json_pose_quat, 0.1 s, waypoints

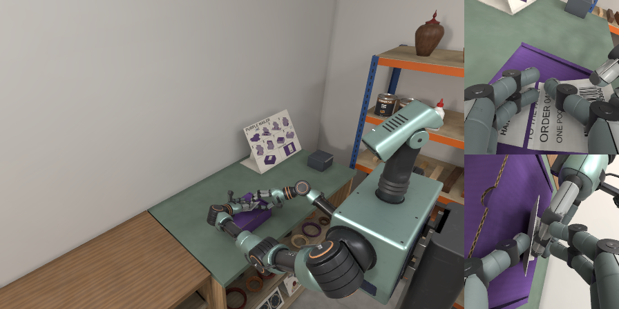R 596 -99 122, 69 61 -38, 28 25 93, 19, tips 0 -20 145, 12 15 146, -12 16 146. L 654 -91 100, 15 -92 -37, -95 -24 22, 4, tips 0 11 146, 12 -10 147, -12 -10 146. Base. Camera -71 686 1008, 61 -60 -51, -71 -70 -4
{"right": {"position": [0.596, -0.099, 0.122], "rotation": [0.230, 0.339, 0.757, 0.509], "gripper": 0.019, "thumb": [0.000, -0.020, 0.145], "index": [0.012, 0.015, 0.146], "middle": [-0.012, 0.016, 0.146]}, "left": {"position": [0.654, -0.091, 0.100], "rotation": [0.412, 0.689, -0.458, 0.383], "gripper": 0.004, "thumb": [0.000, 0.011, 0.146], "index": [0.012, -0.010, 0.147], "middle": [-0.012, -0.010, 0.146]}, "base": [0.000, 0.000, 0.000]}

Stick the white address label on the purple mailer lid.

{"right": {"position": [0.589, -0.101, 0.121], "rotation": [0.232, 0.337, 0.754, 0.513], "gripper": 0.015, "thumb": [0.000, -0.017, 0.145], "index": [0.012, 0.014, 0.146], "middle": [-0.012, 0.015, 0.146]}, "left": {"position": [0.653, -0.091, 0.095], "rotation": [0.411, 0.688, -0.462, 0.379], "index": [0.012, -0.010, 0.146]}}
